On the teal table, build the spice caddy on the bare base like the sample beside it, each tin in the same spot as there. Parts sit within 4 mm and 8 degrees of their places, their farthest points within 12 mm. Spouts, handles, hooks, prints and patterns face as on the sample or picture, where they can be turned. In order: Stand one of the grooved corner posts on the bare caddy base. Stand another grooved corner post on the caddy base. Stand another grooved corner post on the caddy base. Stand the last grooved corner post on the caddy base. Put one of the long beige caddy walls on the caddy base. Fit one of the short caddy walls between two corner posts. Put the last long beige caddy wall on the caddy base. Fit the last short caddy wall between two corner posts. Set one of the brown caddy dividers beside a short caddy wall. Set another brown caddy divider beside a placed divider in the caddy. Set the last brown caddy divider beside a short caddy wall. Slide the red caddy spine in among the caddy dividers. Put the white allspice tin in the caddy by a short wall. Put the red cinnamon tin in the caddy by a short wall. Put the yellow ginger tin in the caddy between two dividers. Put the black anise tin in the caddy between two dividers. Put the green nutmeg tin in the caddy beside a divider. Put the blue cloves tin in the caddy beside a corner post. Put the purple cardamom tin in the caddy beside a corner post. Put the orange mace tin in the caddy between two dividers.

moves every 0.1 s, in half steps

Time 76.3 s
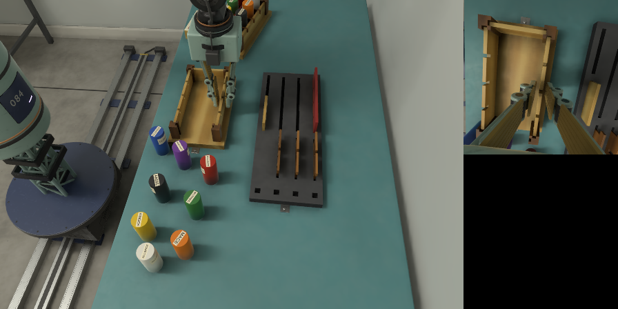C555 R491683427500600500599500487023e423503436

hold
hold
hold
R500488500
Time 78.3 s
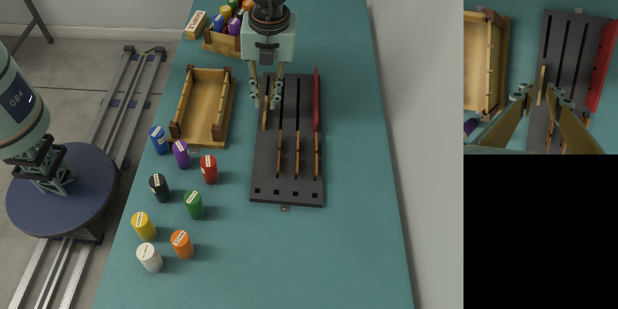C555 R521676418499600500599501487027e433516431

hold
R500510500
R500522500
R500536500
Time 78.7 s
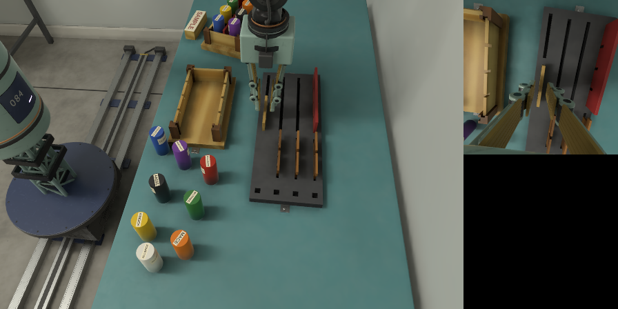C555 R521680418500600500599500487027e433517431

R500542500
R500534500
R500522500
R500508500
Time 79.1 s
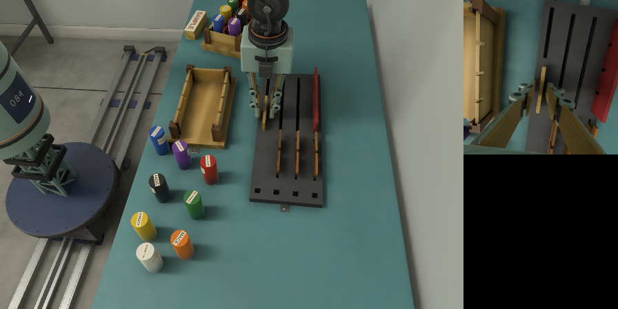C555 R521686418500600500599500487027e436521431

hold
hold
R500500500500500500473
hold
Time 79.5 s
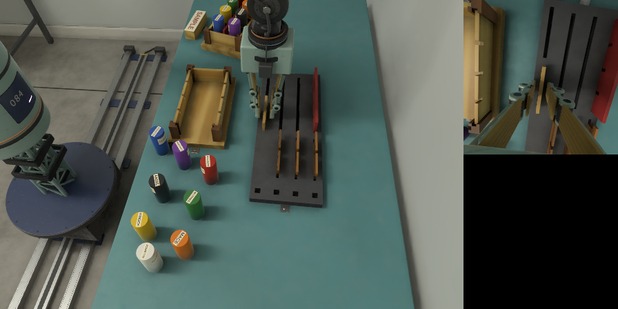C555 R521686418500600500599500487027e436521431

hold
hold
hold
hold
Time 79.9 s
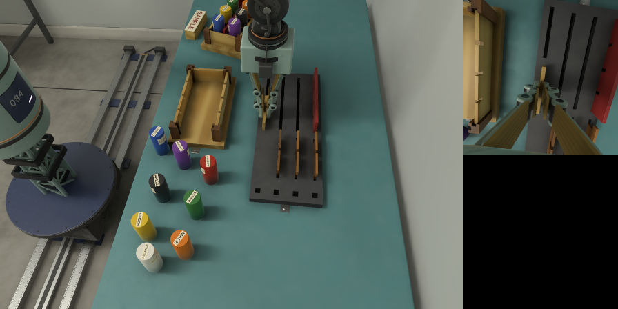C555 R521686418500600500599500487006e436521431

hold
hold
hold
hold
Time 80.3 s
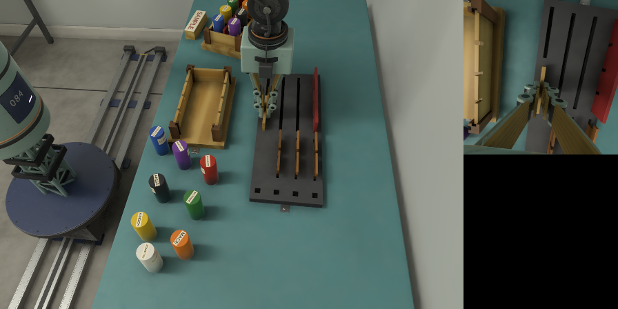C555 R521686418500600500599500487006e436521431

R500484500
R500468500
R496448499500498500500
R491444496500492500500
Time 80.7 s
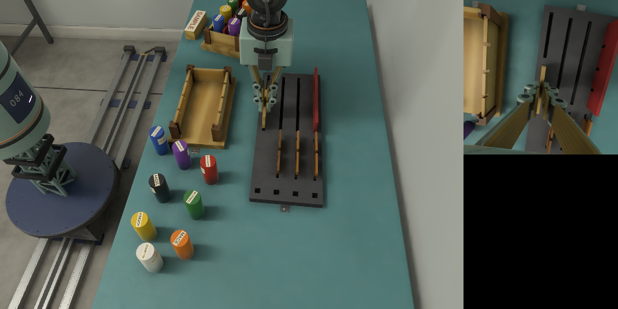C555 R521678418500600500599500489006e434517431

R478448493500480502500
R467462489500468502500
R460476487500462502500
R458482485500462502500
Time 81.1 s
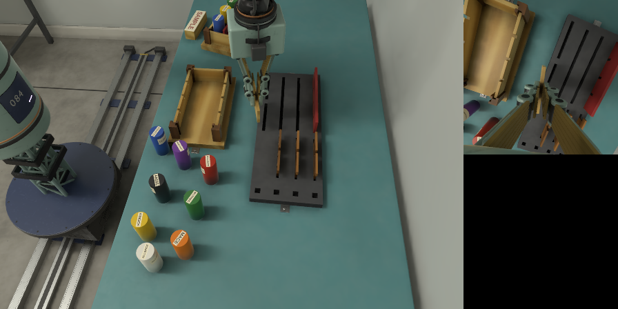C555 R514671415501600500599499513006e427508430

R458486485500462502500
R458490485499462502500
R460490485499462502500
R460492487500462502500
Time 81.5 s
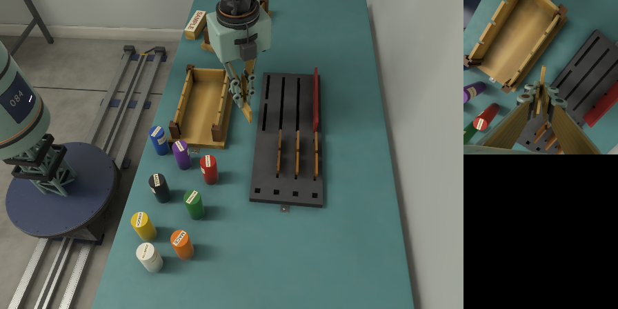C555 R505669412501600500591499540006e422502429

R458492485500462502500
R458490485500462502500
R458490485499462502500
R460492487499462502500
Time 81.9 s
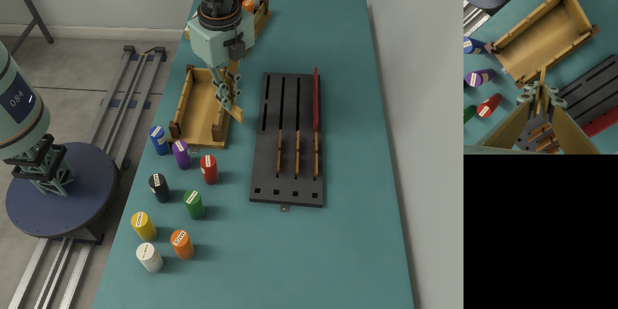C555 R496667409501600500576499565006e416497427

R458492487500462502500
R458492485500462502500
R458492485500464502500
R460490487499464502500
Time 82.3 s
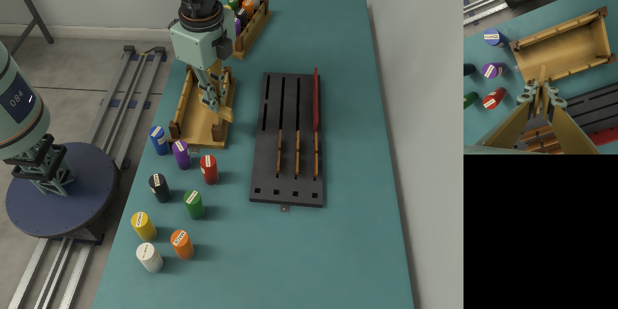C555 R487665406501600500555499584006e411492425

R458492487499462502500
R458492487499462502500
R460492485500462502500
R460496485500462502500
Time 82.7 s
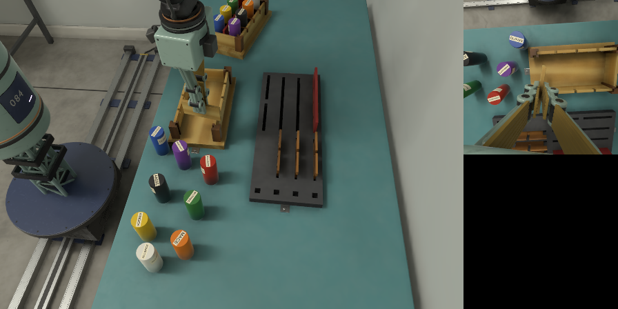C555 R478663403501600500529500596006e406488423

R464508488500468502500
R471516490500474502500
R484524493499484502500
R493524497
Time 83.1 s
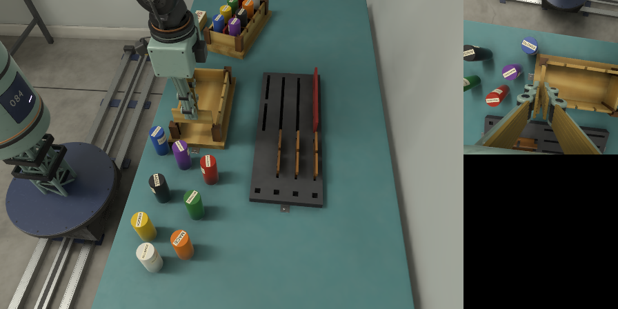C555 R473667401500600500512500599006e405487421

R500514500
hold
hold
hold
hold
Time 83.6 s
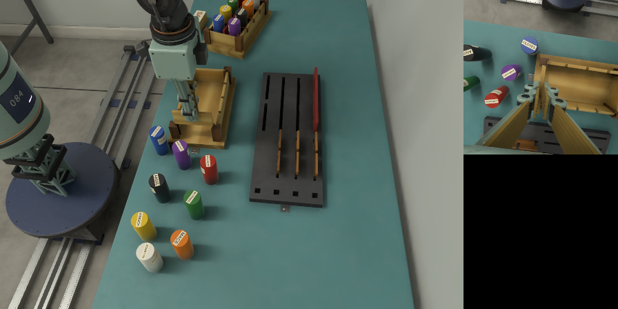C555 R473668401500600500513500599006e406488421

R500502500
R500504500
R500508500
R500510500
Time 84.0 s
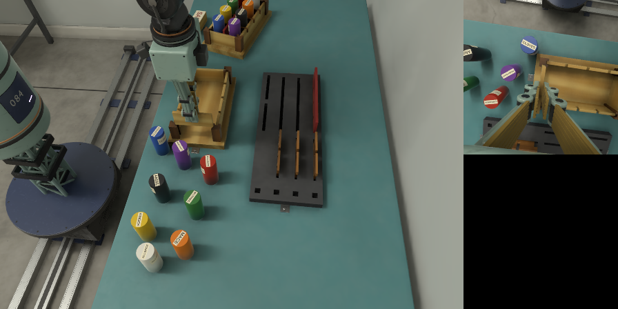C555 R473669401500600500513500599006e407489421

R500512500
R500510500
hold
hold
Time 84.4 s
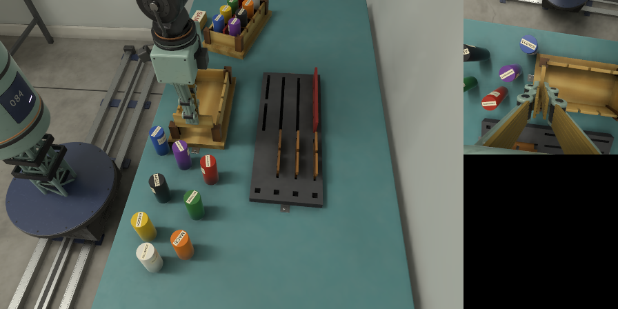C555 R473671401500600500513500599006e408490420

hold
hold
R500512500
R500528500
R500540500
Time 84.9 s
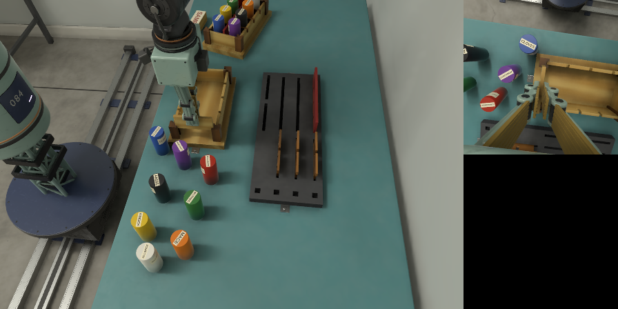C555 R473674401500600500513500599006e409492420

R500542500
R500536500
R500530500
R498520500
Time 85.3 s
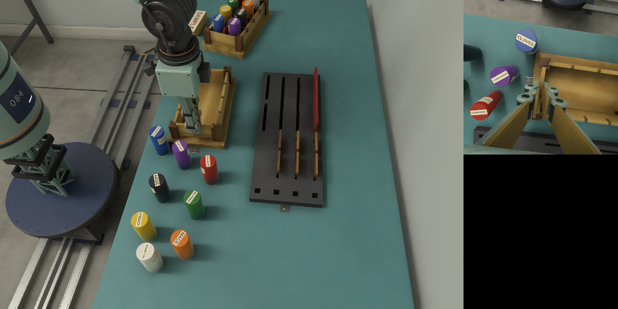C555 R473682401500600500513500599006e414496418

R500516500
R500510500
R500514502
R500518502
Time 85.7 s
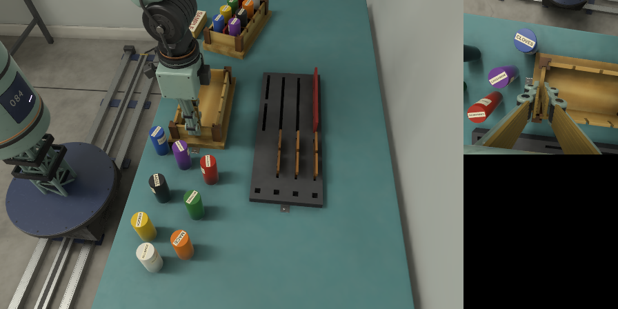C555 R473683401500600500513500599006e415497418

hold
R500512500
R500506500500500500517
R502504500
